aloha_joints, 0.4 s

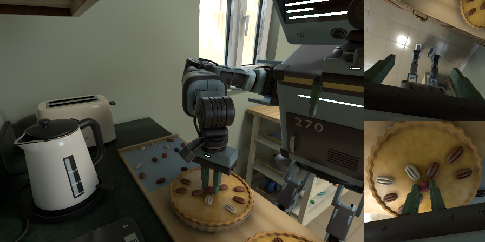R joints 127 23 -104 85 102 -83 45, 549 -105 54, -1 -1 -100, 26 -97 1, 20. L joints 145 28 -81 115 -56 99 -88, 339 82 251, 0 0 -100, 0 -100 0, 110. Torso joints 420. Base. Camera 875 185 413, -58 -73 -37, -78 63 -1
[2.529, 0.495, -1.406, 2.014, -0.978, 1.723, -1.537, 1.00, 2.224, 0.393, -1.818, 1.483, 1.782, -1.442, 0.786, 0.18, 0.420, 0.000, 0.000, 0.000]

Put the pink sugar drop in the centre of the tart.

[2.529, 0.496, -1.406, 2.014, -0.978, 1.723, -1.537, 1.00, 2.222, 0.395, -1.817, 1.485, 1.779, -1.439, 0.788, 0.32, 0.420, 0.000, 0.000, 0.000]
